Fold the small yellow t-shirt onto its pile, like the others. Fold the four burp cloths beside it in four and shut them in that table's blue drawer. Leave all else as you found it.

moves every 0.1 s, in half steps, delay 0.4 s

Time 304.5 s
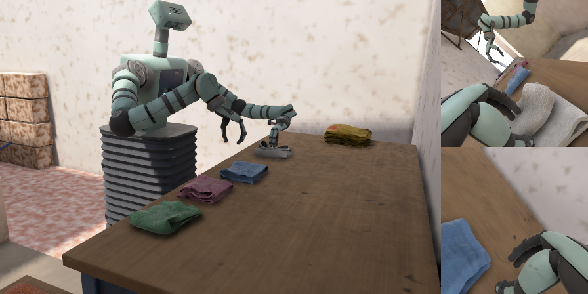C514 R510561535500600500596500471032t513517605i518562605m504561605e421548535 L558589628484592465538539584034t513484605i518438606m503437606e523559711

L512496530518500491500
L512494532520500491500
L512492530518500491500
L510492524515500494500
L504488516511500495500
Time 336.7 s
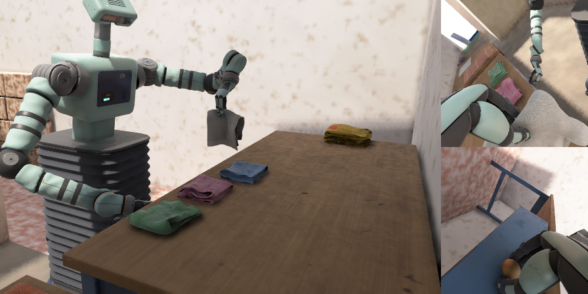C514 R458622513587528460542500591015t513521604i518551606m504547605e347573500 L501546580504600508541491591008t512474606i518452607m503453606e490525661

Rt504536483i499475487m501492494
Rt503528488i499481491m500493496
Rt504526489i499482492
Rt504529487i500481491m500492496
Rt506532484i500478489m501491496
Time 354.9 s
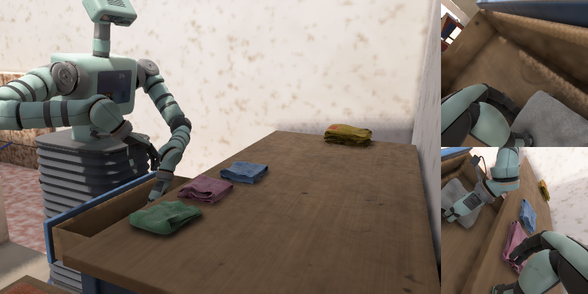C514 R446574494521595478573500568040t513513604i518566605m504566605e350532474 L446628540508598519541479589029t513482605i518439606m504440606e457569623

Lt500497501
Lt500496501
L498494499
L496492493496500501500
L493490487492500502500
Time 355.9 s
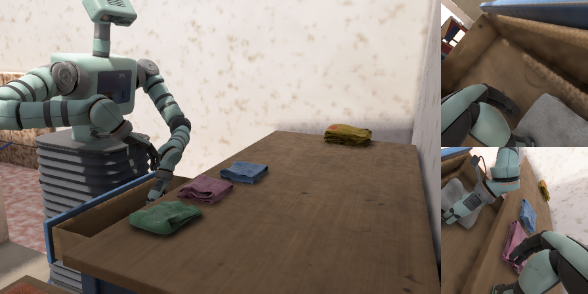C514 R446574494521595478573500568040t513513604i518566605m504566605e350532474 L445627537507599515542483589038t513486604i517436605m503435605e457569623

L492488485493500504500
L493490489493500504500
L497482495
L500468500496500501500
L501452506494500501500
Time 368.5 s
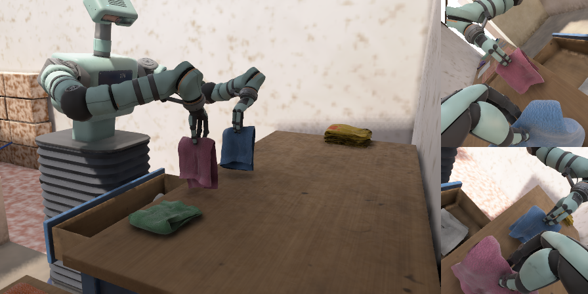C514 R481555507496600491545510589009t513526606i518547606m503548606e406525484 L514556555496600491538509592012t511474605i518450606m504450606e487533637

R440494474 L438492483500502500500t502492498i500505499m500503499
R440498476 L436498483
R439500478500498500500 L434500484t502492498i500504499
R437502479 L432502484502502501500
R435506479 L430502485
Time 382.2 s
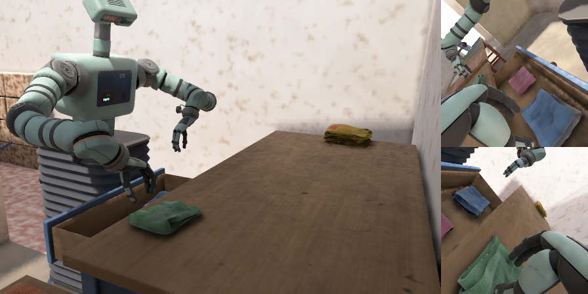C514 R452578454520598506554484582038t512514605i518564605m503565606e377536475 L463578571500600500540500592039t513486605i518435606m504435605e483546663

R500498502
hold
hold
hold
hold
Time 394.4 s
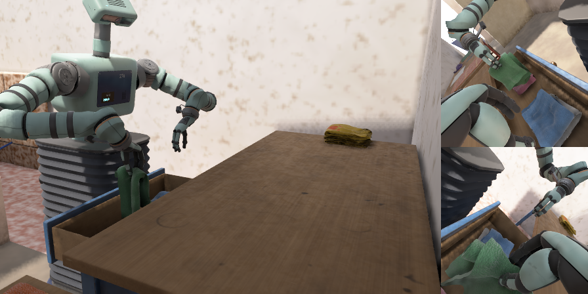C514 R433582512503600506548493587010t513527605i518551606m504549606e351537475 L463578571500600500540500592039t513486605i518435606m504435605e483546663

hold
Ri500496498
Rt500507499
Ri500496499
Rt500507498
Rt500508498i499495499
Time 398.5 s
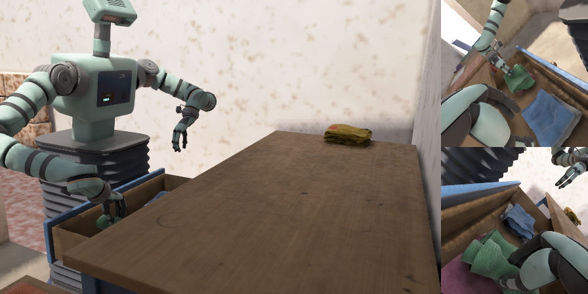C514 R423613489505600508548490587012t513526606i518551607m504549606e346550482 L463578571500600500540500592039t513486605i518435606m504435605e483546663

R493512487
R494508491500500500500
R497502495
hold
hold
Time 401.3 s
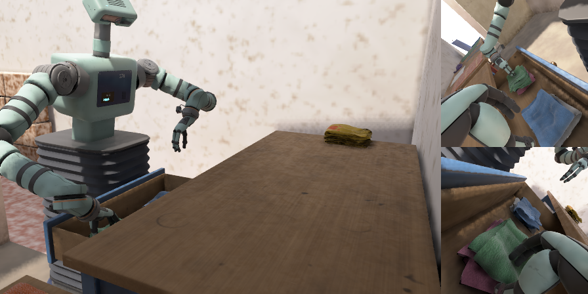C514 R419621481505599509548490587038t513514604i518565606m503565606e347553483 L463578571500600500540500592039t513486605i518435606m504435605e483546663

R496484491495500503500
R497488497
R498482499498500500500
R498470500496500501500
R499458504496498499500
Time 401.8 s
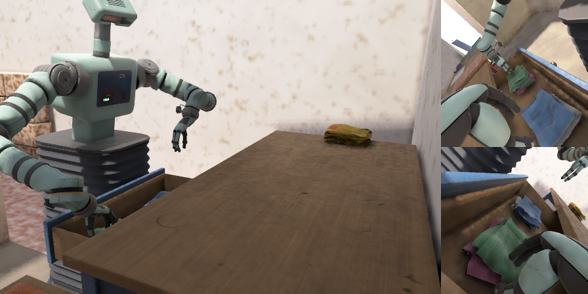C514 R417617476502600504548495587038t513514604i518565606m503565606e346549481 L463578571500600500540500592039t513486605i518435606m504435605e483546663

R497446505493498496500
R496442507492498494500
R496444507494498491500
R496450509493498489500
R495456514492498485500
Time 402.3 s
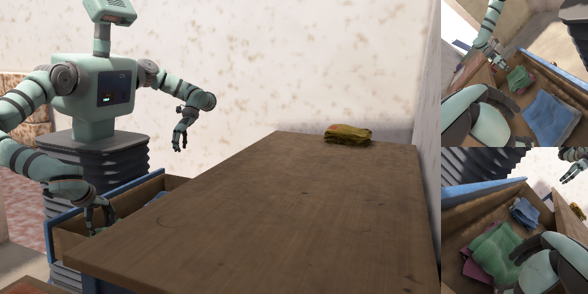C514 R417611476502600501548498588038t513514604i518565606m503565606e344545480 L463578571500600500540500592039t513486605i518435606m504435605e483546663

R494460518491498482500
R493462522490500476500
R492468527489500474500
R492474527488498476500
R493480522488498478500
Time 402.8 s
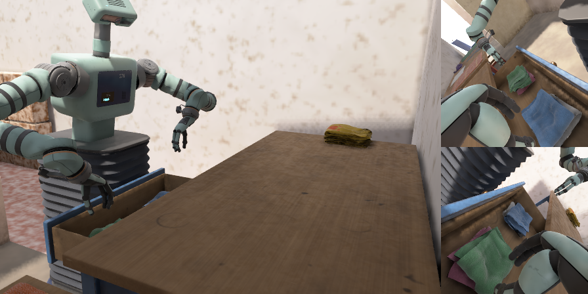C514 R416596478513599492546501589038t513514604i518565606m503565606e336535479 L463578571500600500540500592039t513486605i518435606m504435605e483546663

R496486517491500482500
R497492513495500489500
hold
hold
R500496502
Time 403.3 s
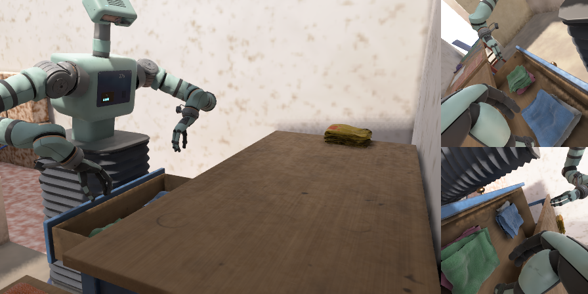C514 R415590483533593483545501589038t513514604i518565606m503565606e323533484 L463578571500600500540500592039t513486605i518435606m504435605e483546663

hold
R499502504503500503500
R502514510505500511500
R508528515509500520500
R511538520513500526500
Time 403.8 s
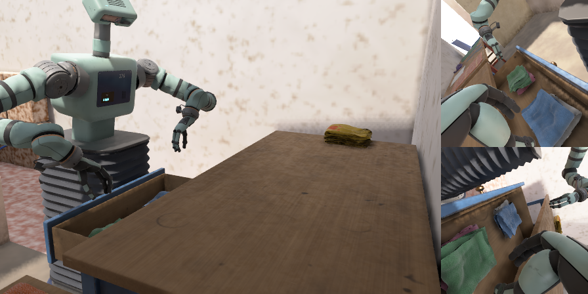C514 R415589484538591481545500589038t513514604i518565606m503565606e321535486 L463578571500600500540500592039t513486605i518435606m504435605e483546663

R512542522513500526500
R510544522512500524500
R508546523512500522500
R508546523509500520500
R509544520508500516500
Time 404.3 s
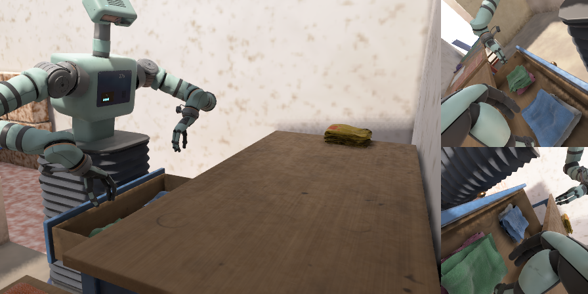C514 R417597488522597488545500589038t513514604i518565606m503565606e328535482 L463578571500600500540500592039t513486605i518435606m504435605e483546663

R506540517505500511500
R505532513502500508500
R503522512501500506500
R500514508
R501508504500500500500
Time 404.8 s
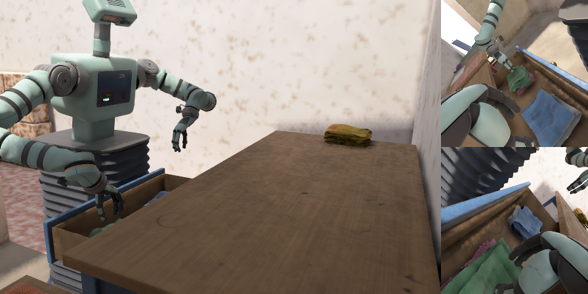C514 R419611493504600498545500589038t513514604i518565606m503565606e340544480 L463578571500600500540500592039t513486605i518435606m504435605e483546663

R500508502
R499510502
R499510504
R501510504
R500510502
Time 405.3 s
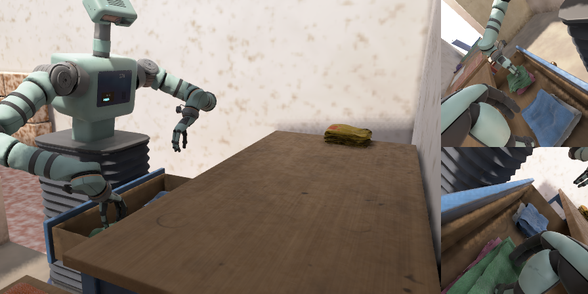C514 R420616495500600500545500589038t513514604i518565606m503565606e344549482 L463578571500600500540500592039t513486605i518435606m504435605e483546663

R499506502
R499502504
R502498508
R505496511
R506496515
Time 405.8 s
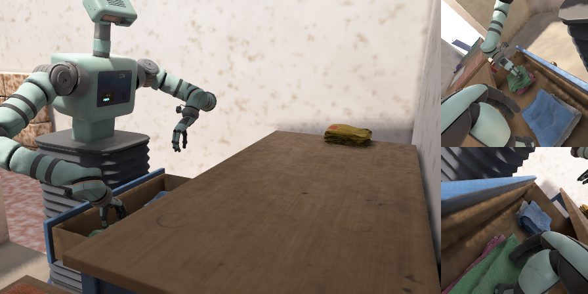C514 R420620495500600500545500589038t513514604i518565606m503565606e344551483 L463578571500600500540500592039t513486605i518435606m504435605e483546663

R506498517
R507498519
R505498519
R504496517
R506496517
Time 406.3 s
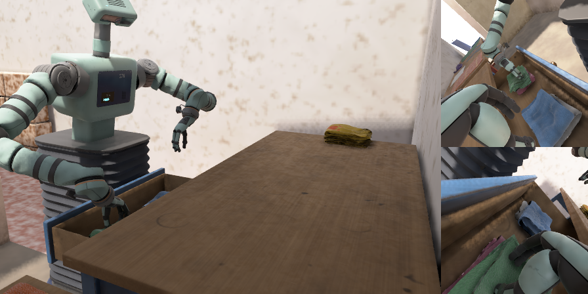C514 R421621498500600500545500589038t513514604i518564606m503565606e345552483 L463578571500600500540500592039t513486605i518435606m504435605e483546663

R506498515
R505498511
R502496510
R502490510
R502482508
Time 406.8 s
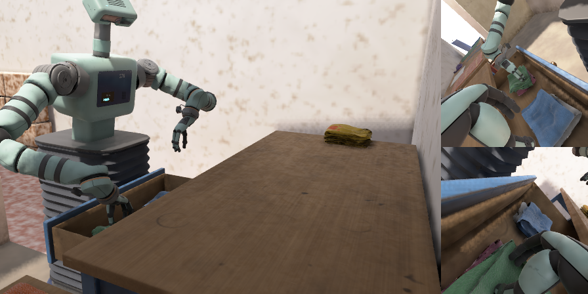C514 R423621502500600500545500589038t513514604i518564606m503565606e346553483 L463578571500600500540500592039t513486605i518435606m504435605e483546663

R500470506
R499458504
R499452502499500496500
R496452499498500492500
R491452496495500489500
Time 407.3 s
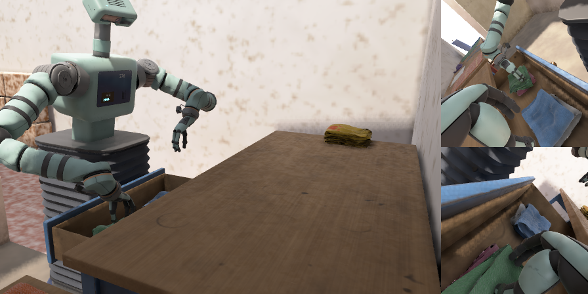C514 R424619504500600500545500589038t513514604i518564606m503565606e347553483 L463578571500600500540500592039t513486605i518435606m504435605e483546663

R488454495492500485500
R486456493492500484500
R485460489492500484500
R487468489492500485500
R490476492495500487500
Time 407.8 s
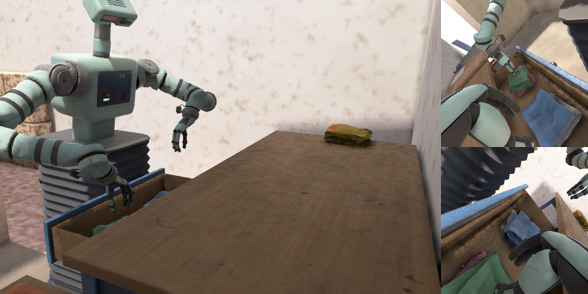C514 R423606503507600496545500589038t513514604i518564606m503565606e342545480 L463578571500600500540500592039t513486605i518435606m504435605e483546663

R493484496496500491500
R496492499
R498496500
hold
hold
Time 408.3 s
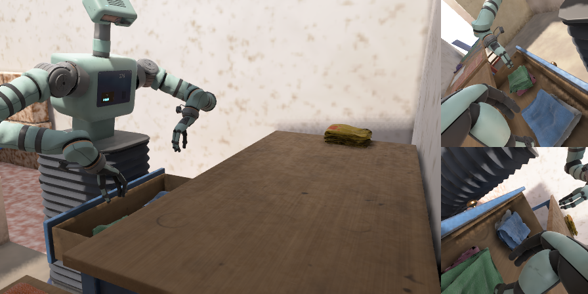C514 R420598501521597490545500589038t513514604i518564606m503565606e333538481 L463578571500600500540500592039t513486605i518435606m504435605e483546663

hold
R492492502496500493500t500502501i500497500m500497500
R486486502492500484500t500505500i500494500m500494500
R479482505490500478500
R473482507487498472500t500505500i500494500m500494500
R469486508484498471500t500504500i500494500m500494500
R468488510484500471500t500504500i500494500m500494500
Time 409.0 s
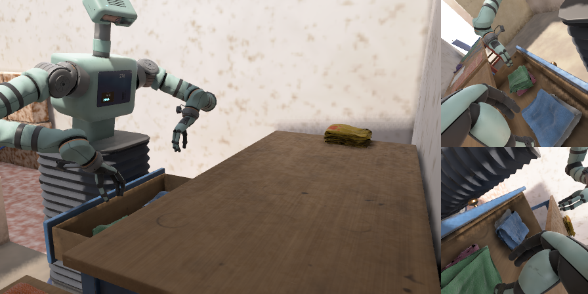C514 R419597500525596487545500589036t513515605i518563606m503564606e330537481 L463578571500600500540500592039t513486605i518435606m504435605e483546663

R468492512486500469500t500505500i500494500m500494500
R467496515486498469500t500505500i500494500m500494500
R465498517484498471500t500504500i500494500m500494500
R463500518484500471500t500505500i500494500m500494500
R458506521484500469500t500505500i500493500m500494500
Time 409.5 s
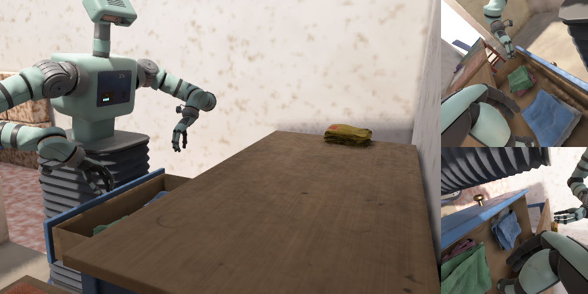C514 R412593501549583476544500590020t513521605i518554606m503554606e314537492 L463578571500600500540500592039t513486605i518435606m504435605e483546663

R455512526483498467500t500505500i500494500m500494500
R454518530483498467500t500505500i500495499m500495499
R455524532484498469500t500505500
R462528530487498472500t500505500
R472530528488498476500t500506500e517534599
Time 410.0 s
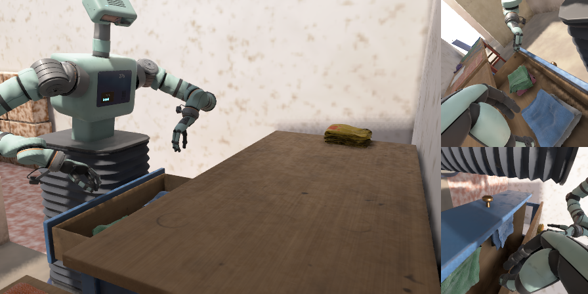C514 R402594506571561466544500590005t513528605i518546606m503546606e297546518 L463578571500600500540500592039t513486605i518435606m504435605e483546663

R481538530489498482500t501510497i499493498m500497499e534542594
R487546532492500485500t503523489i498484493m501493496e538538577
R494554533495500489500t501513494i499490496m500496498e534530551
R499556529497500495500t501505498i500495498m500499500
R505550521t501500499i500498499m499501500
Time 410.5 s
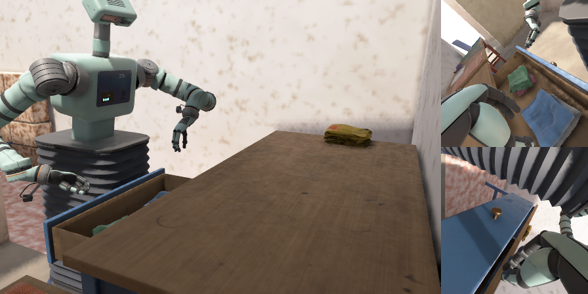C514 R393601514585535460542500591000t513534605i518543606m503542605e295556552 L463578571500600500540500592039t513486605i518435606m504435605e483546663

R510542514500498500500
R510532508t500502499
R509522504e518516506
R505510503
Rm501499500
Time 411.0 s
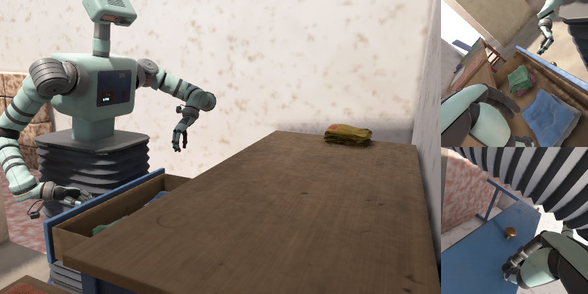C514 R393615521587527459542500591000t512535604i519542605m503541604e304565566 L463578571500600500540500592039t513486605i518435606m504435605e483546663

hold
hold
hold
hold
R500498498
hold
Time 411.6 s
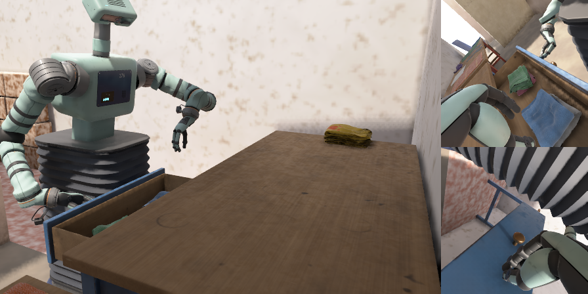C514 R394620522587527460542500591000t512535604i519542605m504541604e308568566 L463578571500600500540500592039t513486605i518435606m504435605e483546663

R498498499
R498498500
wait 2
R504498499
R509498496
R513498493
R513498495
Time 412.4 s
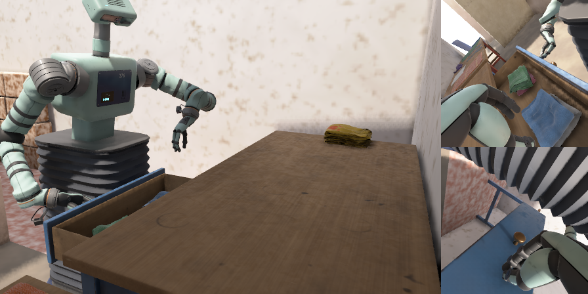C514 R394620522587527460542500591000t512535604i519542605m504541605e308568566 L463578571500600500540500592039t513486605i518435606m504435605e483546663

R511498495
R515496492
R520496489
R525496485
R531496484t502517493i498489495m500497499
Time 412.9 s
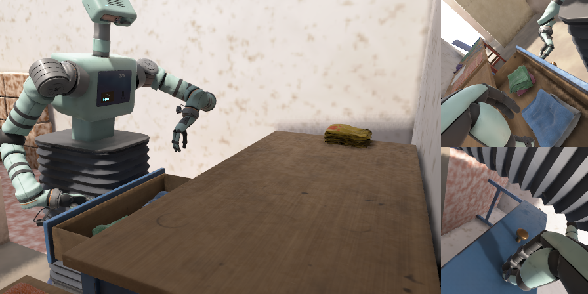C514 R397620520587527460542500591000t512535604i519542605m504540604e309570565 L463578571500600500540500592039t513486605i518435606m504435605e483546663

R535496483t504530483i497480489m500492496
R538496480t506536476i496475484m500489494
R540496479t506533478i496475485m500490496
R542496479
R542496479
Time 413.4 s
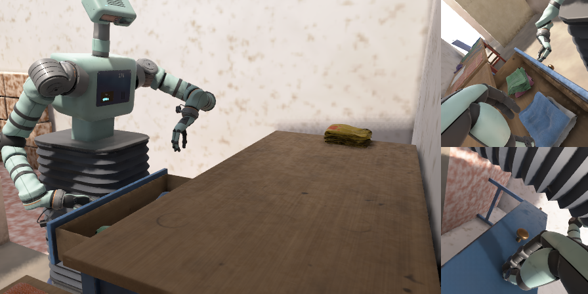C514 R401620519587527460542500591000t512536603i519541605m504539602e311572563 L463577572500600500540500592039t513486605i518435606m504435605e483546663

R542496479
R540496479t507533477
R540496479
R542496479
R542496479
